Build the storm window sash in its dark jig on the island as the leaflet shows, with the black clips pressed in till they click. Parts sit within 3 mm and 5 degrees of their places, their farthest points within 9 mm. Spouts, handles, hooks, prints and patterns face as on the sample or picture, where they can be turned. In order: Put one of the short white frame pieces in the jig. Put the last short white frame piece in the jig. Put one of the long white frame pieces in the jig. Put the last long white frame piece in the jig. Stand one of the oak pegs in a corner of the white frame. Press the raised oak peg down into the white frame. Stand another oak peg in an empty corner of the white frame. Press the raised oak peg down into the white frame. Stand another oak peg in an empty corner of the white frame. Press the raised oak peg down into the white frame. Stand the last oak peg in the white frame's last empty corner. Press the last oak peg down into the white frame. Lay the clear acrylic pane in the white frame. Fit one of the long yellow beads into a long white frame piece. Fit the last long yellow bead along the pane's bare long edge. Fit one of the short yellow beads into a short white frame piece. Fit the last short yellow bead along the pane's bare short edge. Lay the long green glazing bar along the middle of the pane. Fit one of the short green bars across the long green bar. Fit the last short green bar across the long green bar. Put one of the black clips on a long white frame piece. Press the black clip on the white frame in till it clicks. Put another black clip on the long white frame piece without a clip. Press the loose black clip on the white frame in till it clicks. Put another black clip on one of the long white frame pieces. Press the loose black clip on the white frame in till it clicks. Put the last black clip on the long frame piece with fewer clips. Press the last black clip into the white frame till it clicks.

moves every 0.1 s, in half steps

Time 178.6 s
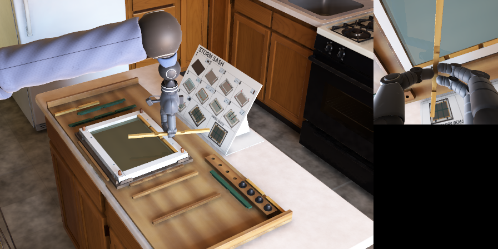C533 R487761642499600502480498598004t500485659i515512661m485512661e483622545

R459496495500464500500
R460496498500464500500
R461498496500464500500e506518492
R459498495499464502500e508526489
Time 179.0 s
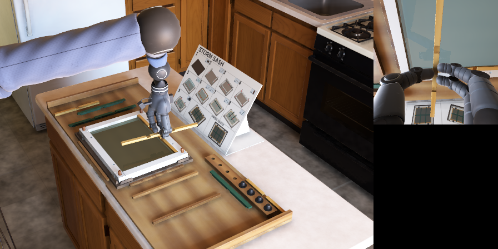C533 R479761641499600502453498588004t500485659i515512661m485512661e483621544

R460498493499464502500e504510495
R459498495500464500500e499496502
R459498495500464500500e498492503
R459496495500464500500e499494502
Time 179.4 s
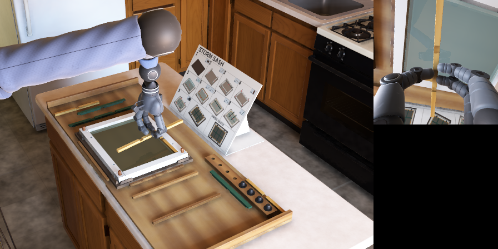C533 R470761639499600502430498572004t500485659i515512661m485512661e483621545

R458496496500464500500e498494506
R459498495499464502500e497494510
R459498495499464502500e497494510
R461496496502464501500e497494508
